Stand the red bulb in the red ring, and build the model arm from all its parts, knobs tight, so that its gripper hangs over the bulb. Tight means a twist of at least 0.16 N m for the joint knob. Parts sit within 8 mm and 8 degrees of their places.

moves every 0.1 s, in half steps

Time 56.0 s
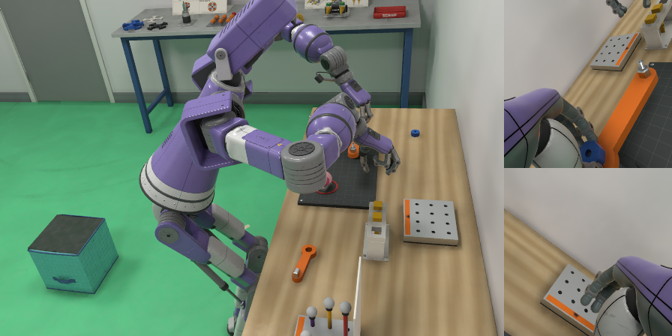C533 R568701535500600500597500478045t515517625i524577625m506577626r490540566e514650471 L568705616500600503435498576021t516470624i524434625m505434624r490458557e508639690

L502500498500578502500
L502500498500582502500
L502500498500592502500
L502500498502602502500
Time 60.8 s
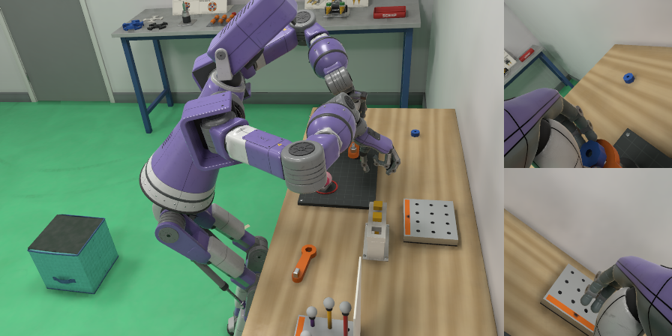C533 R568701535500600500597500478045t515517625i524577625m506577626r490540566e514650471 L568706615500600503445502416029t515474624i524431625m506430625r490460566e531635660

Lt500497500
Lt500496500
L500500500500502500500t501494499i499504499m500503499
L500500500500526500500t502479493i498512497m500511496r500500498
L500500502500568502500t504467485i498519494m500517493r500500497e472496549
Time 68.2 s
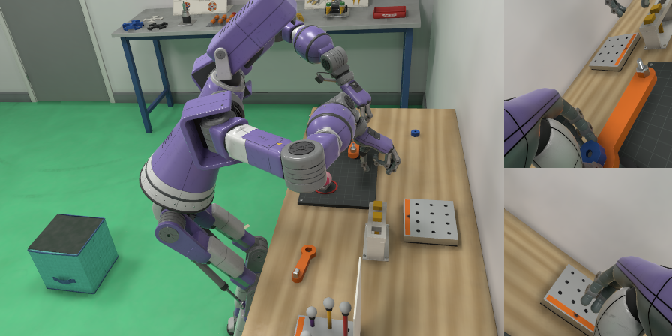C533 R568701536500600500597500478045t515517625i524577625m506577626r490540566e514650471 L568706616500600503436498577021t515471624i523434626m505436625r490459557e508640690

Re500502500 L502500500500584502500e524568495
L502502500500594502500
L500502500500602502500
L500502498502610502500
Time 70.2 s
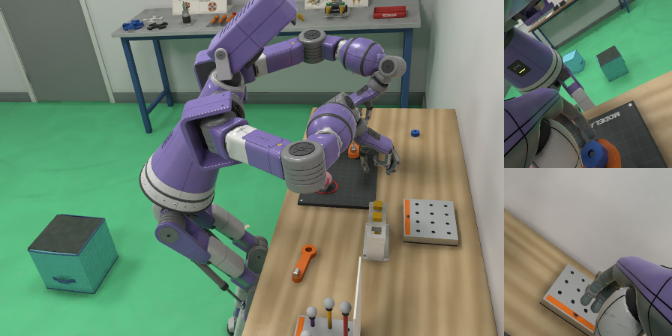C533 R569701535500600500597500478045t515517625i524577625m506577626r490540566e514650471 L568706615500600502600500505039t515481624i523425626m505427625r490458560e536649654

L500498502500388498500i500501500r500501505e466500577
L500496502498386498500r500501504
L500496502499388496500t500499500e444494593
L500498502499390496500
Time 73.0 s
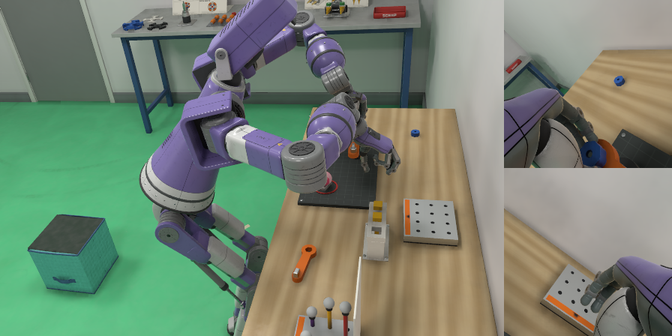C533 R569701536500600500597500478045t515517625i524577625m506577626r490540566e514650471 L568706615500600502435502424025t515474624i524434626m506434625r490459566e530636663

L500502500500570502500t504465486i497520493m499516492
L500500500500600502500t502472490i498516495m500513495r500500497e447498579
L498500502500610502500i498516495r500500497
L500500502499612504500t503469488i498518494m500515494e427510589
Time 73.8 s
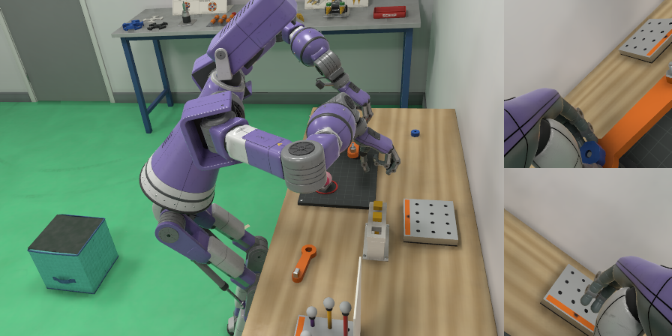C533 R568701536500600500597500478045t515517625i524577625m506577626r490540566e514650471 L568706616500600503415498552022t516472624i523435625m507435625r490459558e509639689

L502500500499580504500
L502500500498578502500
L502500500498576502500r500499499e512548502
Re500502500 L502500500500584502500e526568493
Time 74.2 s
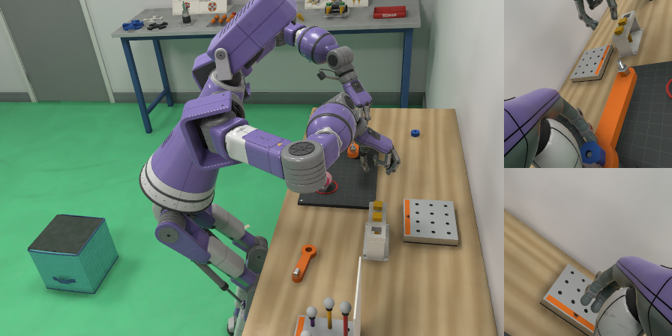C533 R568701536500600500597500478045t515517625i524577625m506577626r490540566e514650471 L568706616500600503455497589022t515472624i523435625m507435625r490458556e509644690

L502500500500594502500
L502500500500606502500
L502500498500608502500
L501500496501612504500
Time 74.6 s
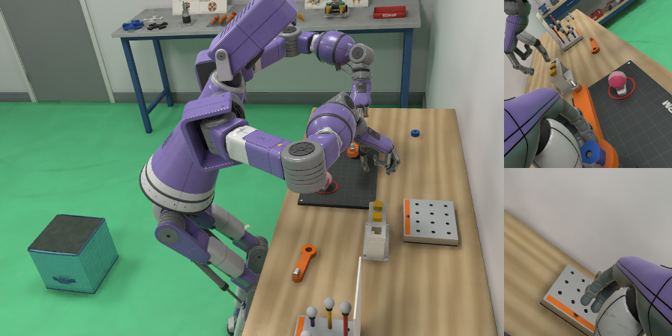C533 R568701536500600500597500478045t515517625i524577625m506577626r490540566e514650471 L568706616500600502527498596022t516472624i523435625m507435625r490458556e519653683

L501500496502612502500e568504418
L501500496502612502500e565492409
L500500498502612502500e558488408
L500500498504610503500
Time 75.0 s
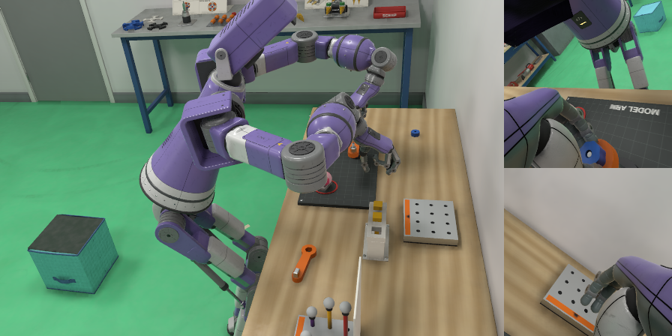C533 R569701536500600500597500478045t515517625i524577625m506577626r490540566e514650471 L568706615500600501588500548022t516472624i523435625m507435625r490458556e531654666

L501500496504612501500t503467486i498518494m498515493r500499500e540478412
L501500496504614501500t501485496i499508498m499507498e528458420
L500500498504612501500t499500500i499500500m501500500r500501500
L500500498504578501500t499501500i499499500m501499500r500501500
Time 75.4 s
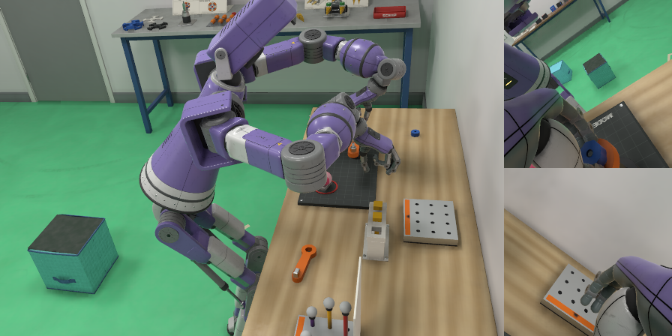C533 R568701535500600500597500478045t515517625i524577625m506577626r490540566e514650471 L568706615500600501596501473025t517474625i523433626m507435625r490458556e537648651

L500500500502536500500t498501500i500499500m501498500
Lt499502500i500499500m500497500
L502498502t499505500i500497500m500495500
L502496500502466498500t499507500i500493499m500493500r500501505
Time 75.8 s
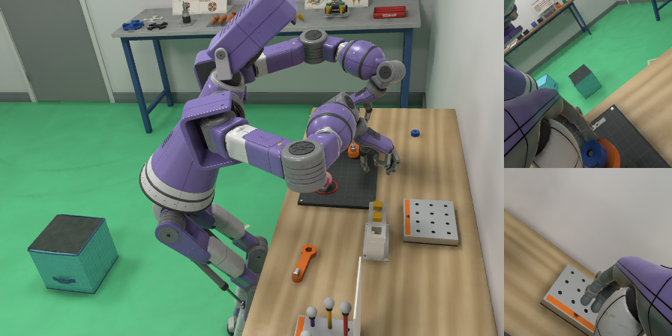C533 R568701536500600500597500478045t515517625i524577625m506577626r490540566e514650471 L568706615500600501595501468032t516478624i523431626m507431625r490458556e538648649

L502496500502422498500t499505500i500494499e490502529
L501498504500394498500t500502500i500497500m499497500r500501505
L501498504501390496500r500501505e474504568
L500498502500390498500t500499500r500501505e464500578
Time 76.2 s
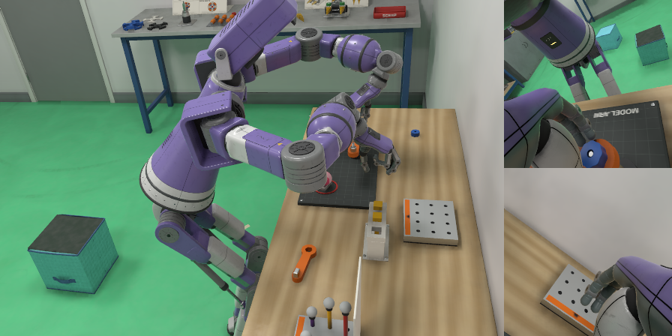C533 R569701536500600500597500478045t515517625i524577625m506577626r490540566e514650471 L569706615500600503595499530040t515481624i523426626m506426625r490459562e535649659

L500498500498388498500
L500498502498386498500e442492592
L500498502498388498500
L498498502499388496500e433482580
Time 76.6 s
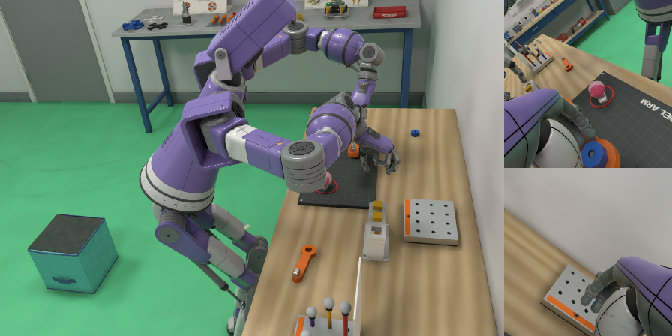C533 R568701536500600500597500478045t515517625i524577625m506577626r490540566e514650471 L569705615500600503537497593039t515480624i523426626m506426625r490460566e524648676

L498500502499386496500
L498498502499394496500
L498500500498404498500e447472540
L498498498499412496500
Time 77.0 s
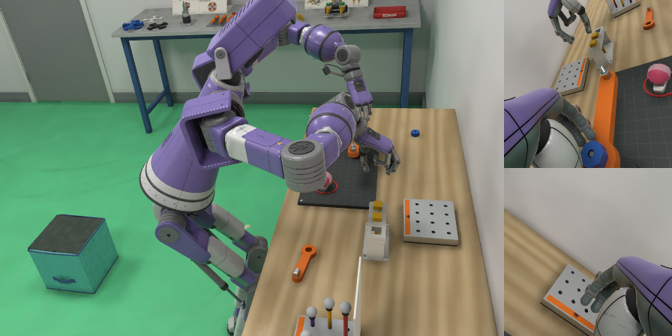C533 R568701536500600500597500478045t515517625i524577625m506577626r490540566e514650471 L568705616499600504465496593039t515480624i523426626m506426625r490460566e512643688

L498500500498418498500
L496498499498424498500e482488511
L496502499498424498500e492512509
L498502498500418498500e505522503
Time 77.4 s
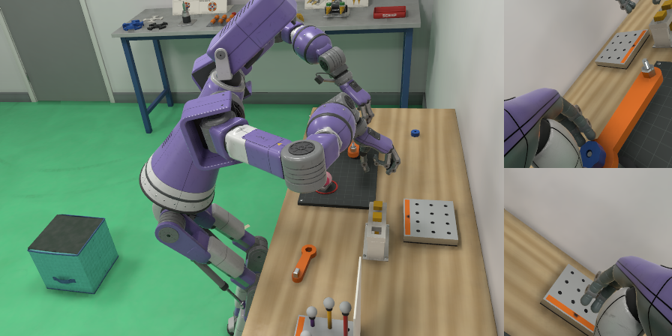C533 R568701536500600500597500478045t515517625i524577625m506577626r490540566e514650471 L568705616499600503425497566039t515480624i523426626m506426625r490460566e508640690

L502498498498412498500
L502498498499402496500
L502500498501392496500e557486448
L500500498503388496500
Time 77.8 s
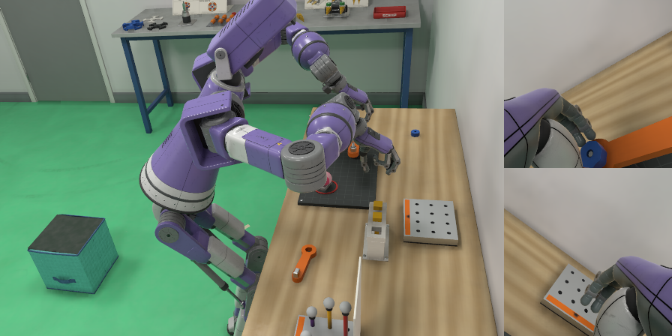C533 R568701536500600500597500478045t515517625i524577625m506577626r490540566e514650471 L568705616499600502400500494039t515480624i523426626m506426625r490460566e515641685

L500500498503388496500e575482411
L500502498502388498500
L500502500502388498500e561496410
L498502498502388498500e551476400
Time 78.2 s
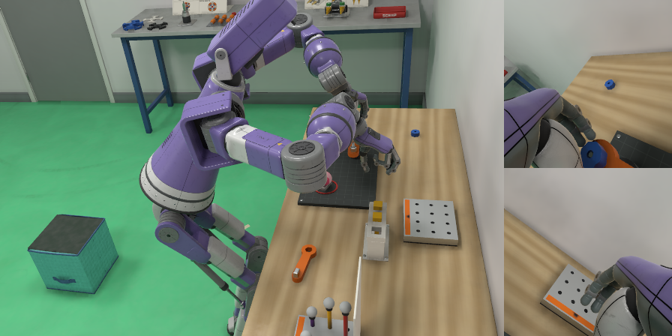C533 R569701536500600500597500478045t515517625i524577625m506577626r490540566e514650471 L568706615500600501435501424039t515480624i523426626m506426625r490460566e528639667

L498502498502392498500t500498500i501503500m500501500e536458401
L500500498502424500500t500495500i501506500m500504500
L500502500502464500500t500495500i500506500e509486467
Lt500495500i500506500m500504500
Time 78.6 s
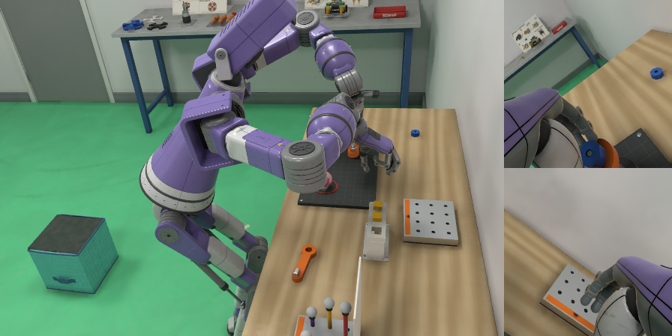C533 R569701535500600500597500478045t515517625i524577625m506577626r490540566e514650471 L568706615500600502473502404030t515476624i524432626m506430625r490460566e533634654

L500502500500498500500t500496500i500506500m500504500
L500500498t500496500i500502500m500504501
Lt500501500m500504500
L500500500500504500500m500502500
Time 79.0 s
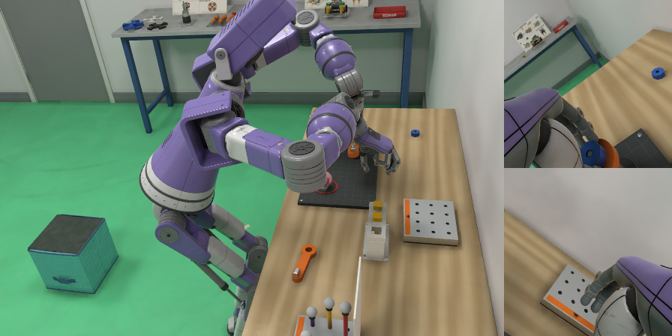C533 R568701536500600500597500478045t515517625i524577625m506577626r490540566e514650471 L568706615500600502474502404026t515474625i524433626m506433626r490460566e533633653

L500500500500536502500t501487496i499510497m500505497r500500499
L500500500500578502500t503471490i498517494m500512494r500500497
L498500502500606502500t504460482i497524491m499518491e461486572
L498500502500614502500r500500497
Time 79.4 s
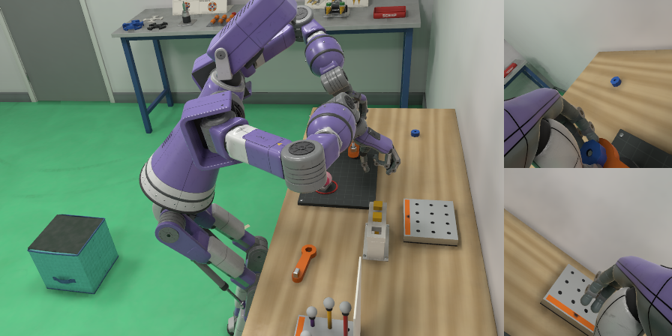C533 R568701536500600500597500478045t515517625i524577625m506577626r490540566e514650471 L568706615500600502426501432021t515471624i526435626m505436624r490460563e529632662

L500500500500612502500m499517493r500500497e443502588
L500500500499614504500t505463483m500516493
L500500500499610504500r500500497e432516586
L500500500499612504500
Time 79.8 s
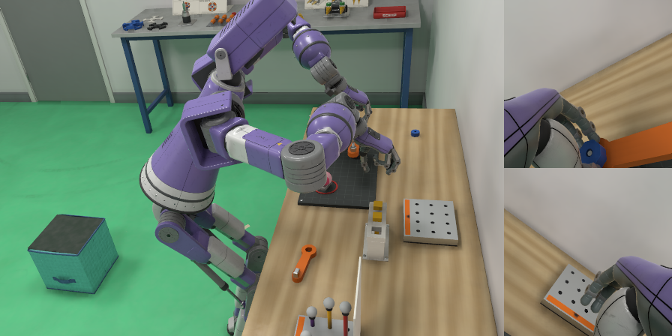C533 R568701536500600500597500478045t515517625i524577625m506577626r490540566e514650471 L568706616499600503400499507021t514471624i526435625m505436624r490460560e517633680

L498500500500602502500t507463483i494523491r500499497e447512552
L498500500498588502500
L500500500498578502500
L502500500500576502500r500499499e491524514
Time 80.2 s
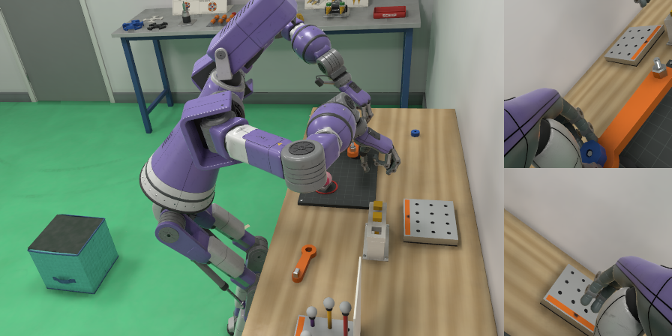C533 R569701536500600500597500478045t515517625i524577625m506577626r490540566e514650471 L568706616500600503423498563021t515472624i524434626m505437624r490459557e508636688

L502500498500574502500e502546513
L500500498500576502500e511564508
L500500500500582502500t504462482m501514494r500499499
L500500500500592502500
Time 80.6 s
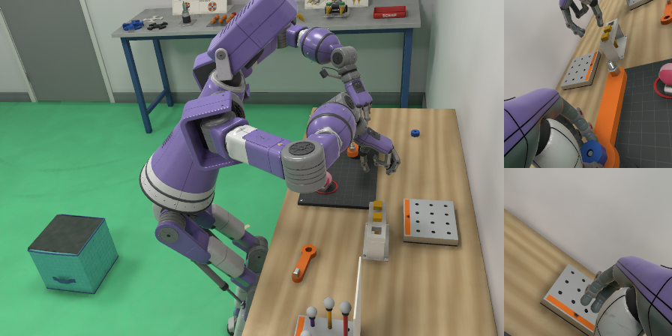C533 R568701536500600500597500478045t515517625i524577625m506577626r490540566e514650471 L568706616500600503468498595021t516472624i524434626m505437624r490458556e510646690

L500500498500600502500
L500500498500610502500
L500500498502612502500
L500500498502614502500e572510417
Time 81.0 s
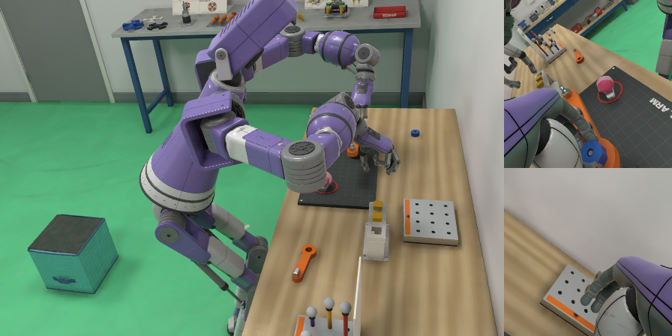C533 R569701536500600500597500478045t515517625i524577625m506577626r490540566e514650471 L568706616500600502543498590021t516471624i524434626m505436624r490457556e522652679

L500500498502602502500
L500500498502592502500
L498500500502578502500t502463483e537496436
L498500500504576501500
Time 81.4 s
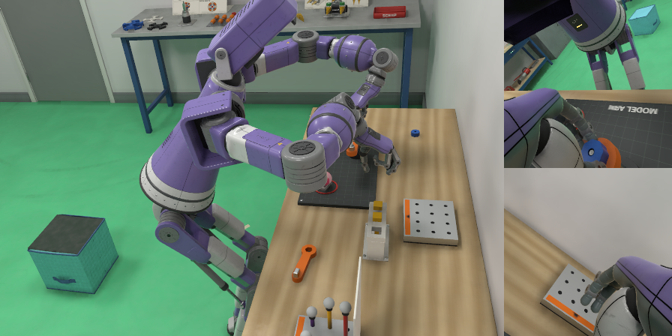C533 R569701536500600500597500478045t515517625i524577625m506577626r490540566e514650471 L568706615500600500588500548021t520472624i523434626m505438624r490457556e532653665

L498500500504574501500
L498500502504574501500t497462482i497525490m500512494e521486449
L500500502502560500500e512476462
L499498504502532498500t492462482m501509495
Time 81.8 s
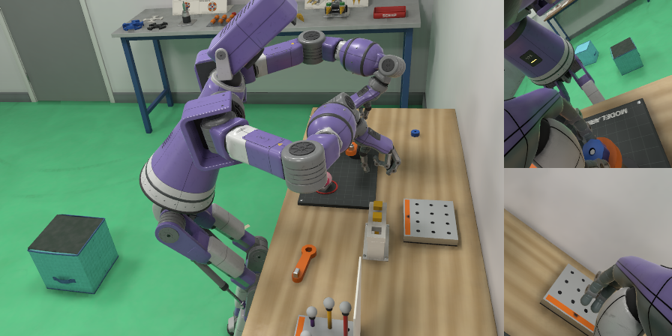C533 R569701535500600500597500478045t515517625i524577625m506577626r490540566e514650471 L568707615499600501600501505020t524471624i522433626m505440624r490457556e536651655

hold
Lt490462482
hold
L499498504502514498500t489462482e502486492
L499498504502538500500e505474476
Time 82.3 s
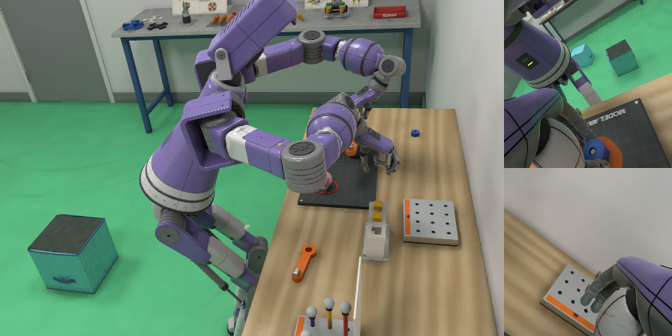C533 R569701535500600500597500478045t515517625i524577625m506577626r490540566e514650471 L568707614500600501600500502020t524471624i522433626m505440624r490457556e537649653

L499498504504542501500t487462482m500509496
L501498506504526499500
L500498508502510498500
hold
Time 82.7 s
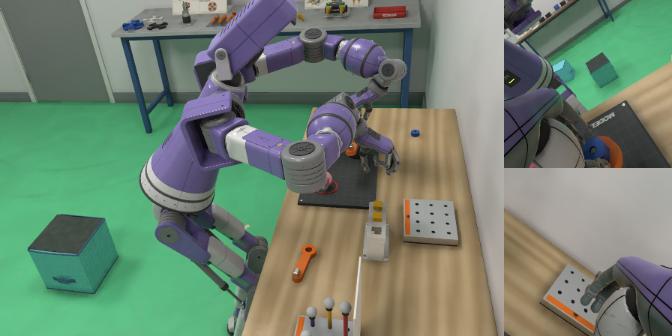C533 R569701535500600500597500478045t515517625i524577625m506577626r490540566e514650471 L568707614499600501599501484019t524471624i520432626m505441624r490457556e537647650

Lt486463482i500528489m501507496
Lt493480494i501516496m501503498
L499498506t501500500i499500500m500501500
L499496506t500501500i496499500m500499500
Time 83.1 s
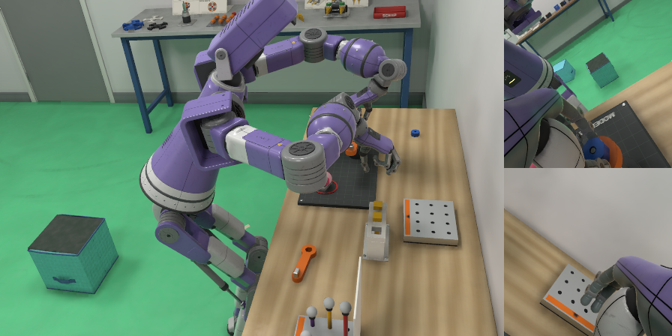C533 R569701535500600500597500478045t515517625i524577625m506577626r490540566e514650471 L568706614499600501599501484020t525472624i524432626m504441624r490457556e537647650

Lt499501500i497498500m500498500
L501498504t498501500i499498500m500497500
Lt499502500i499498500m500496500
Lt495508500i500493500m501487501r500501504
